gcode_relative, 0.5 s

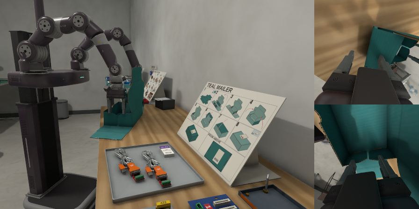R 477 -99 90, 0 -1 -100, 99 11 0, 68. L 441 240 104, 6 -46 -89, 11 -88 46, 73. Base. Camera 921 -988 355, -23 95 -22, 97 25 3

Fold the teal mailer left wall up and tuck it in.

T1 G91 G1 X0.4 Y-0.1 Z0.1 A0.0 B0.0 C0.0 S67.7
T2 G91 G1 X7.0 Y-72.1 Z-15.7 A1.0 B0.8 C-0.6 S76.5
